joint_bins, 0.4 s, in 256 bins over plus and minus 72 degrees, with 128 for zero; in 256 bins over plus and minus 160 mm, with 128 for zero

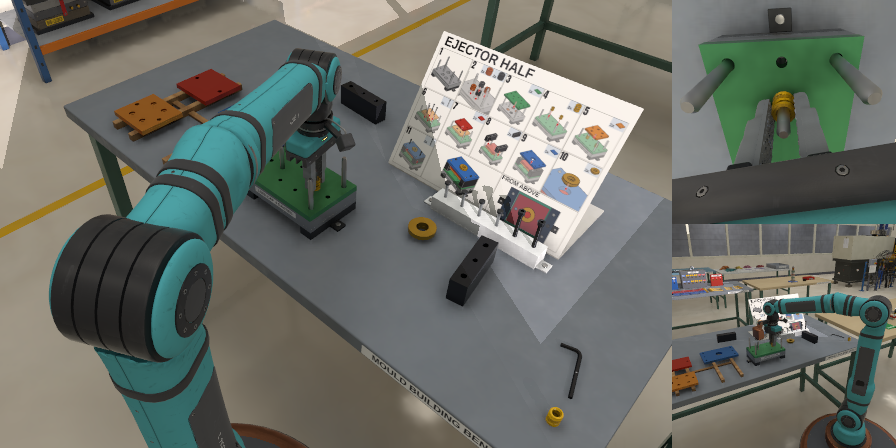R joints -44 -7 109 0 77 -72, 439 359 85, 0 0 -100, -90 -43 0, 20. Base. Camera 25 -404 793, 38 62 -69, 86 -51 1

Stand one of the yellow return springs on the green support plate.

128 128 128 128 128 128 71 128 128 128
